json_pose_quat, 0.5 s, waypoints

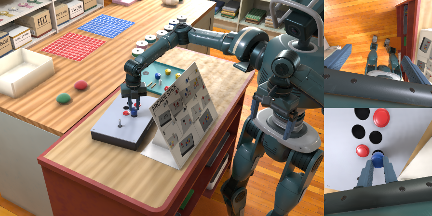R 411 -517 104, 0 0 -100, -87 49 0, 22. L 389 149 426, 0 0 -100, 0 -100 0, 110. Base. Camera 1182 581 1114, -52 -61 -60, -77 64 2
{"right": {"position": [0.411, -0.517, 0.104], "rotation": [0.001, 0.507, -0.862, 0.002], "gripper": 0.022}, "left": {"position": [0.389, 0.149, 0.426], "rotation": [0.000, 1.000, 0.001, 0.000], "gripper": 0.110}, "base": [0.000, 0.000, 0.000]}

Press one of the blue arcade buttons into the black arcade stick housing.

{"right": {"position": [0.410, -0.517, 0.078], "rotation": [0.000, 0.513, -0.858, 0.003], "gripper": 0.012}}
